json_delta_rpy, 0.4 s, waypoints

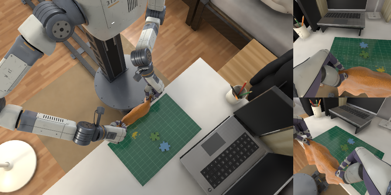R 369 -254 105, -30 41 -86, 91 40 -13, 0, tips 19 35 125, 17 51 125, 6 45 63, -10 43 56, -22 42 51. L 366 -76 102, 14 -48 -87, -88 -47 12, 0, tips 16 -36 124, 17 -52 126, 6 -45 63, -10 -43 56, -22 -42 51. Base. Camera 581 -301 1092, -23 21 -95, 66 75 1

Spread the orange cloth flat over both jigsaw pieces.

{"right": {"position": {"x": 77.9, "y": 1.6, "z": 6.0}, "rotation": {"roll": 0.1, "pitch": -8.6, "yaw": 0.0}, "thumb": {"thumb_x": 2.8, "thumb_y": 43.5, "thumb_z": -25.1}, "index": {"index_x": 9.9, "index_y": -42.1, "index_z": -29.7}, "middle": {"middle_x": 0.0, "middle_y": 0.0, "middle_z": -0.1}, "ring": {"ring_x": -0.1, "ring_y": 0.3, "ring_z": -0.1}, "little": {"little_x": 0.9, "little_y": -1.6, "little_z": 1.3}}, "left": {"position": {"x": 78.1, "y": 2.1, "z": 7.3}, "rotation": {"roll": 0.0, "pitch": -9.1, "yaw": 0.2}, "thumb": {"thumb_x": 4.9, "thumb_y": -41.2, "thumb_z": -24.2}, "index": {"index_x": 10.4, "index_y": 43.5, "index_z": -30.5}, "middle": {"middle_x": 0.0, "middle_y": 0.2, "middle_z": 0.6}, "ring": {"ring_x": -0.1, "ring_y": -0.2, "ring_z": -0.2}, "little": {"little_x": 0.4, "little_y": -0.1, "little_z": 0.1}}, "base": {"forward": -0.9, "left": 0.0, "turn_left": 0.0}}
